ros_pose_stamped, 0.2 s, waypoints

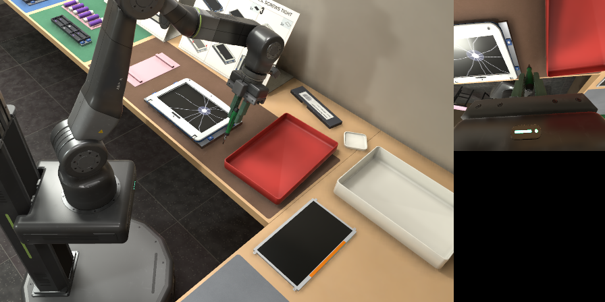R 473 133 105, -31 -22 -92, 64 -77 -3, 17. Base. Camera 370 -765 900, 7 69 -72, 100 -4 5
pose: {position: {x: 0.4727, y: 0.1328, z: 0.1052}, orientation: {x: 0.921, y: 0.338, z: -0.187, w: 0.053}}
gripper: {position: 0.0175}
base: {forward: 0.0000, left: 0.0000, turn_left: 0.000}

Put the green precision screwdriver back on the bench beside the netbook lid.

pose: {position: {x: 0.4764, y: 0.1365, z: 0.0875}, orientation: {x: 0.922, y: 0.340, z: -0.175, w: 0.062}}
gripper: {position: 0.0160}
